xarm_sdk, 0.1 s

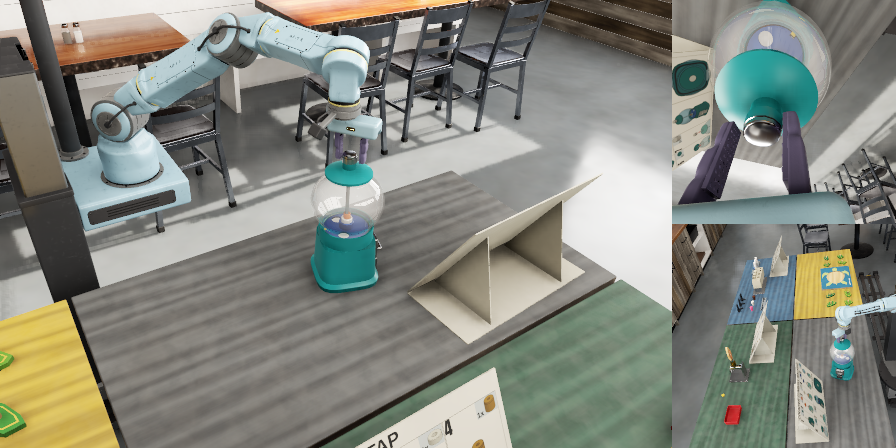R 380 -562 321, 0 0 -100, -58 81 0, 41. Base. Camera -203 -1424 879, 45 68 -58, 84 -53 3
arm.set_servo_cartesian([380.0, -561.5, 320.9, 180.0, 0.0, -144.3])
arm.set_gripper_position(482)
base.move(0.0, 0.0, 0.0)

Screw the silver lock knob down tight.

arm.set_servo_cartesian([375.2, -567.4, 321.3, 180.0, 0.0, -119.0])
base.move(-0.2, 0.0, 0.0)
